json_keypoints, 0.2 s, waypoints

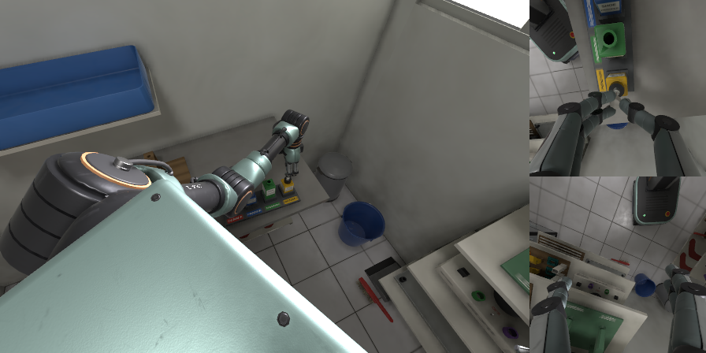R 375 -404 368, 0 0 -100, 0 100 0, 126, tips 0 -75 146, 12 74 147, -12 74 147. L 572 309 163, -3 -3 -100, 62 78 -4, 4, tips 0 10 144, 12 -11 146, -12 -10 146. Base. Head 40 55. Camera 109 45 875, 44 37 -82, 64 -77 0
{"right": {"points": [375.2, -404.2, 487.7, 374.9, -477.1, 367.6, 374.9, -331.0, 367.8], "thumb": [0.0, -74.9, 145.6], "index": [11.5, 73.7, 146.7], "middle": [-11.5, 73.7, 146.7]}, "left": {"points": [575.0, 312.9, 283.3, 579.1, 318.2, 162.9, 564.5, 299.7, 163.9], "thumb": [0.0, 10.5, 144.4], "index": [11.5, -10.7, 145.9], "middle": [-11.5, -9.8, 145.9]}, "base": [0.0, 0.0, 0.000], "head": [0.696, 0.961]}

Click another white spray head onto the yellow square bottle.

{"right": {"points": [375.5, -404.0, 487.8, 375.2, -476.8, 367.6, 375.1, -330.7, 368.0], "index": [11.5, 73.6, 146.8], "middle": [-11.5, 73.6, 146.8]}, "left": {"points": [573.0, 313.1, 279.3, 576.5, 316.3, 159.0, 564.1, 300.6, 159.9], "thumb": [0.0, -1.4, 139.4], "index": [11.5, -0.8, 142.0], "middle": [-11.5, 0.3, 141.8]}, "base": [0.1, -0.1, 0.000], "head": [0.694, 0.961]}
